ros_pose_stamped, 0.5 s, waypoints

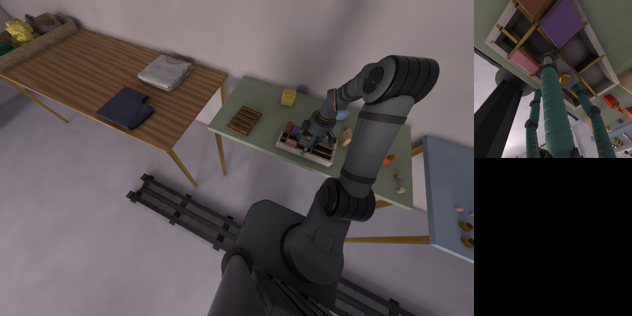R 547 62 59, 1 -1 -100, 100 -1 1, 90. Base. Camera -3 196 753, 42 20 -89, 43 -90 0
pose: {position: {x: 0.5467, y: 0.0624, z: 0.0592}, orientation: {x: 0.711, y: 0.703, z: 0.000, w: 0.008}}
gripper: {position: 0.0896}
base: {forward: 0.0000, left: 0.0000, turn_left: 0.000}

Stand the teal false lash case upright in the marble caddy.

pose: {position: {x: 0.5467, y: 0.0624, z: 0.0842}, orientation: {x: 0.708, y: 0.706, z: 0.000, w: 0.007}}
gripper: {position: 0.0615}
base: {forward: 0.0001, left: 0.0007, turn_left: 0.000}
